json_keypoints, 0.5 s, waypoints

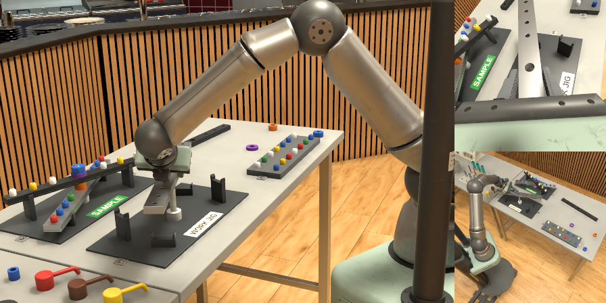R 491 337 932, 64 -47 -60, -64 -76 -9, 41. Base. Camera -646 965 1422, 78 -54 -33, -58 -81 -4
{"arm": {"points": [413.4, 393.4, 1003.7, 510.1, 359.7, 934.3, 471.3, 313.5, 929.1]}, "base": [0.0, 0.0, 0.000]}

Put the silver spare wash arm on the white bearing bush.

{"arm": {"points": [414.6, 392.7, 960.2, 508.3, 354.8, 890.6, 475.8, 316.3, 886.3]}, "base": [-0.2, -0.1, 0.000]}
